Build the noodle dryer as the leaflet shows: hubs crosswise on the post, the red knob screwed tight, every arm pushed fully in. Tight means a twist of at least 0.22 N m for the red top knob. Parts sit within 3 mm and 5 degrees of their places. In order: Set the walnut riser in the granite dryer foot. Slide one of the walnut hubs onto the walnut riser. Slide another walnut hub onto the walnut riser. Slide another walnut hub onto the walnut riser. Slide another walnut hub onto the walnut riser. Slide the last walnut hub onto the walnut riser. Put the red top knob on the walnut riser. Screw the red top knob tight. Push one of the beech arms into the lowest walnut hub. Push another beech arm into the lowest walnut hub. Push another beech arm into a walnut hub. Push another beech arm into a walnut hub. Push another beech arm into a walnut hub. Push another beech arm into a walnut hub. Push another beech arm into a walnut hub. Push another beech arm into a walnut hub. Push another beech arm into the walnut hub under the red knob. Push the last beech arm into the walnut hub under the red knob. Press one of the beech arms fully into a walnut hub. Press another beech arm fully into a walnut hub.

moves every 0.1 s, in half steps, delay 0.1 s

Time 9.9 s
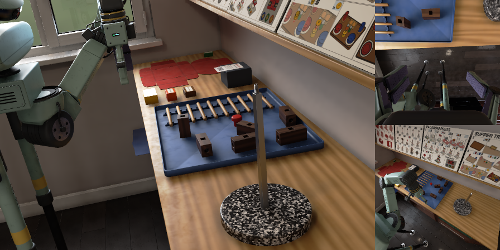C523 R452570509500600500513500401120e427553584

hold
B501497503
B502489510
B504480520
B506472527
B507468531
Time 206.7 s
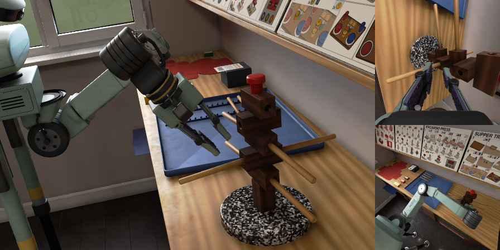C523 R503587438552584516582445516024e470557516

R477516632500504522500
R489518630500502520500
R497518628500502518500
R503520632500502516500
R509520630500500514500e451526610
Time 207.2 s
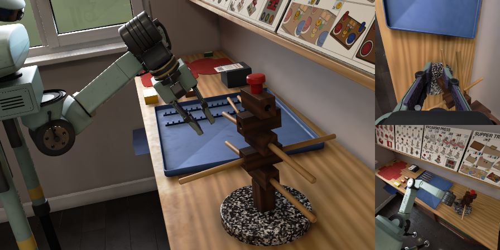C523 R500591473539591513590459514024e463564550

R513520632500500514500e431510609
R515520626500500512500e433516595
R517522626500500510500e425512587
R519522626500500510500e425514577
R521522628500500508500e433528567
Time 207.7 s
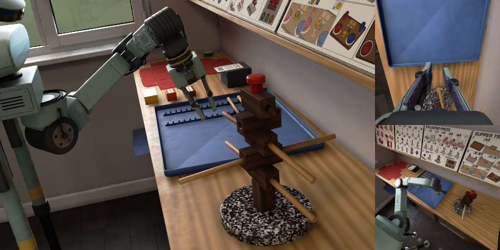C523 R503597508530595512594469514024e444568576

R523524626498500506500e427518559
R527526626498500506500e430512549
R525524622498500506500e446526542
R527528624498500504500
R529530624498500502500
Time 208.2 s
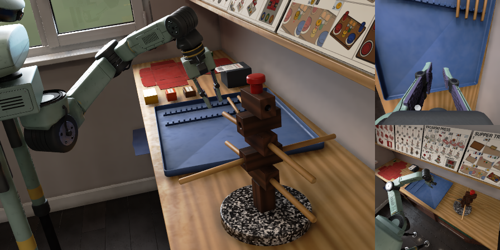C523 R510604543524597509596475514024e428576589

R529530622498502502500
R529532620498502502500
R531534622498500500500
R533538620498500498500
R533542614498502498500
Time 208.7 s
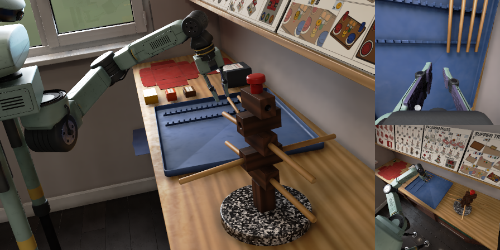C523 R518613576523597505596476513024e422585594

R533548614498502498500
R531548594498500498500
R527546572500500498500
R520536544
R514524522
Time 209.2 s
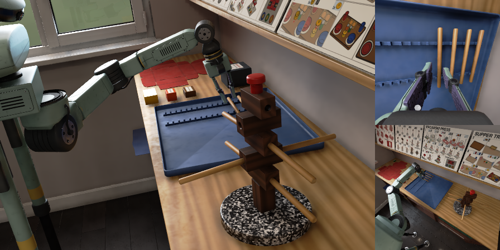C523 R524625600524597503596476513024e423592594

R508510506
R504504500500500500500
hold
hold
R500500500
hold
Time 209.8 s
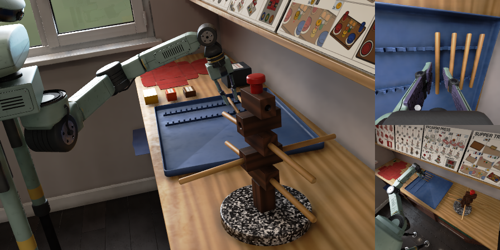C523 R525627601524597503596476513024e424593594

R500502500
R502512500
R506524500
R508528500
R506524500
R502514502
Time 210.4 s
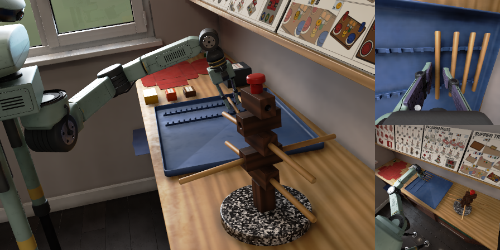C523 R527632601524597503596476513024e425596594

hold
R500500500
R500500500500500500476
hold
R500498500
hold
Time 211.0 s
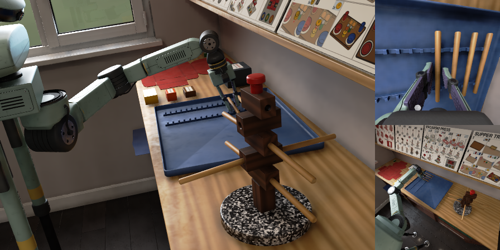C523 R527633601524597503596476513016e425596594

hold
hold
hold
hold
hold
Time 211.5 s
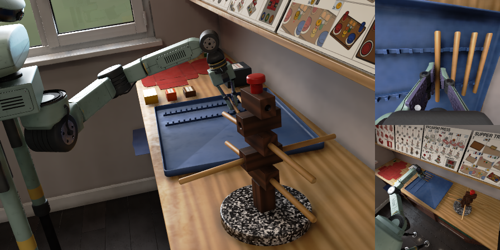C523 R527633601524597503596476513010e425596594

hold
R500488500
R500474496
R496462482500502500500
R492456466500504498500
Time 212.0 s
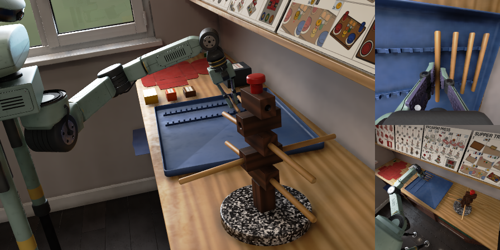C523 R527629600524597503596476513010e425593594

R489444440500512498500e492486500
R483436416500518496500
R479438400500522496500
R477438390498526496500
R477444386498526496500
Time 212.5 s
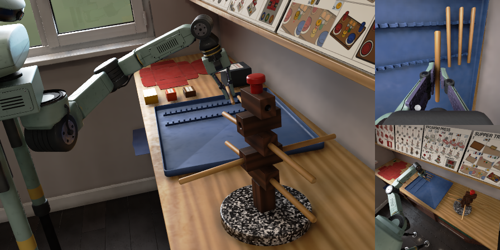C523 R522613579528596500596472498010e423588594

R477446380498528494500
R475450382498528494500
R473452378496530496500
R473456378496530496500
R473458376496530494500
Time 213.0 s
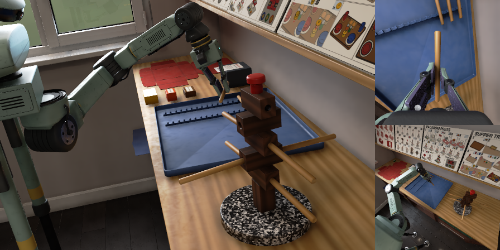C523 R516599547532594491591467474010e427582591

R473462378496530494500
R473464376496530494500
R473466376494530494500
R471468374494530494500
R473472378494528496500
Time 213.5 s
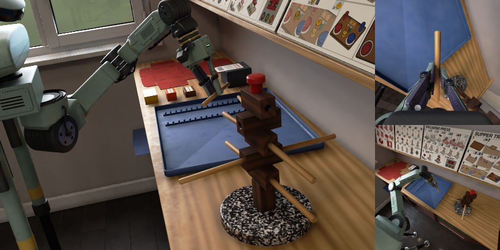C523 R509589514534592480579461452010e437577584

R471472374494530494500
R471474376494530494500
R469476374494530494500
R469480374492530496500
R471482376492528496500
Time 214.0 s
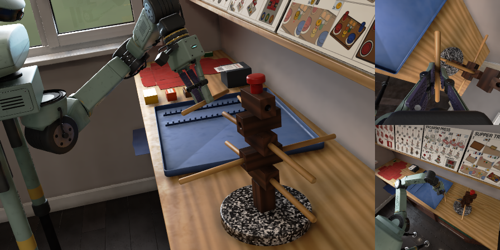C523 R501582480531589467560455434010e451571571

R473484374492530494500e557492430
R473488372492530494500
R475492372492528496500
R479494378492528496500
R489498392492524496500
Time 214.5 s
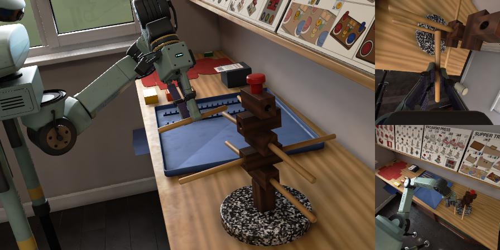C523 R494579445523586454539449424010e465568550

R499500410492520496500
R509502442494512498500
R514502472
R512502490498502500500
R506500496
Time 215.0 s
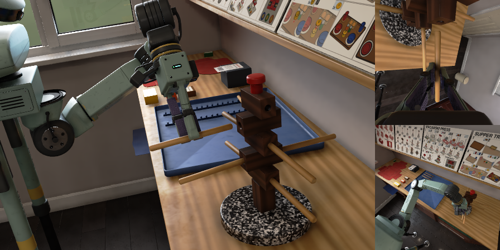C523 R495579428519583448528445422010e470568539

hold
hold
hold
R502500502
R506502502
R510502504
